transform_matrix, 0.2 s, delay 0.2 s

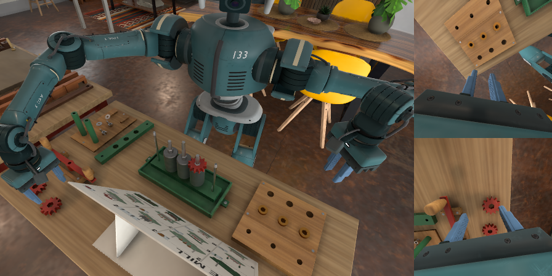R 585 -329 887, 0 0 -100, 100 -6 0, 70. L 306 385 1029, 1 0 -100, -82 -58 -1, 27. Base. Camera 740 201 1475, -66 -24 -72, -38 92 5
right matrix: 0.056 0.998 -0.002 0.585 0.998 -0.056 -0.002 -0.329 -0.003 -0.002 -1.000 0.887; gripper: 0.070
left matrix: 0.576 -0.818 0.011 0.306 -0.818 -0.576 -0.003 0.385 0.009 -0.007 -1.000 1.029; gripper: 0.027
base: 0.000 0.000 0.000

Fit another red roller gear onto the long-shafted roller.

right matrix: 0.055 0.998 0.004 0.607 0.998 -0.055 -0.004 -0.346 -0.004 0.004 -1.000 0.856
left matrix: 0.576 -0.818 0.010 0.306 -0.818 -0.576 -0.003 0.386 0.009 -0.006 -1.000 1.029
